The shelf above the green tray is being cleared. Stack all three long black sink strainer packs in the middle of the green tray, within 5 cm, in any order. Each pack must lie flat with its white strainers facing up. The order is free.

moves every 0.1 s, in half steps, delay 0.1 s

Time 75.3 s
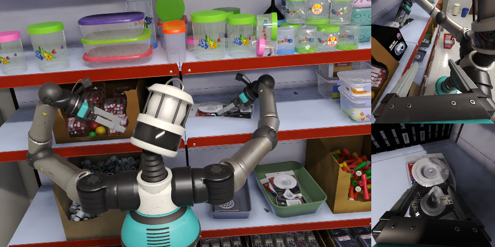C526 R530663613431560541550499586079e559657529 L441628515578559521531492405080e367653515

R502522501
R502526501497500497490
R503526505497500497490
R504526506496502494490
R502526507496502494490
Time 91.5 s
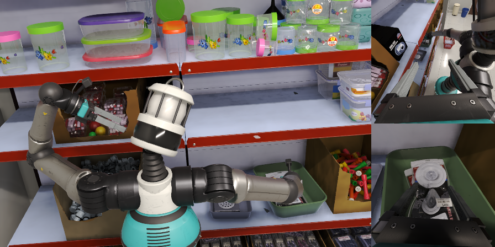C526 R604756603515562577598500481080e575689500 L441628515578559521531492405080e367653515

R490424448494500504500
R485424432492498506500
R482430420489496507500
R479438411487496508500
R475448403485498508500
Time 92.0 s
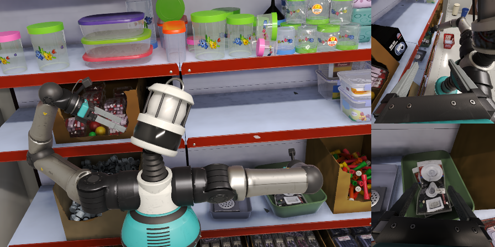C526 R601738587511568573598502482080e585671485 L441628515578559521531492405080e367653515

R470458400484498505500e502402437
R464470400482498503500
R459484400481500500500
R450504403477504494500
R441518411475506492500
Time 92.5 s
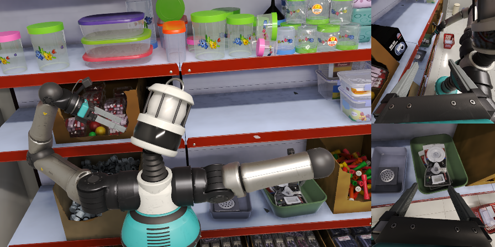C526 R592730560510579561598500483080e585646469 L441628515578559521531492405080e367653515

R433536423477510492500
R428550438481516494500
R422556455486522498500
R419560465490528499500
R419562471492530499500
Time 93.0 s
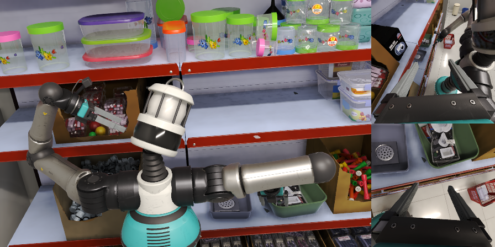C526 R570744541524588542594491467080e586652470 L441628515578559521531492405080e367653515

R419564478494532500500
R426562482496532501500
R431558486497530501500
R439550488497526501500
R450540492497522501500
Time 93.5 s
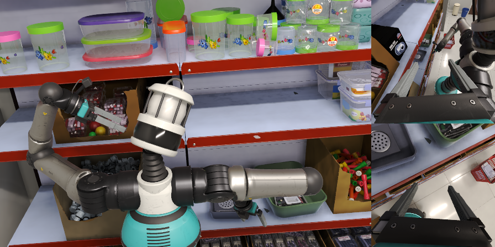C526 R552758536532589531583489445080e584672485 L441628515578559521531492405080e367653515

R472524495500514500500
hold
hold
R500500500
hold
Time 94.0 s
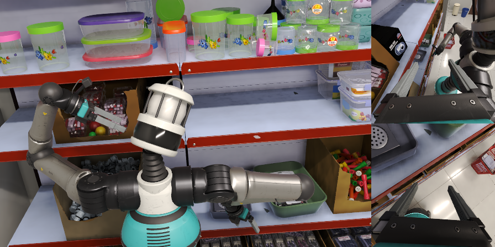C526 R547763535535589528578489438080e581682491 L441628515578559521531492405080e367653515

hold
hold
hold
hold
hold
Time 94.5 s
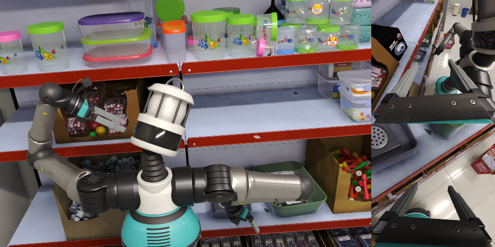C526 R546763535535589528578489438080e581682491 L441628515578559521531492405080e367653515

done
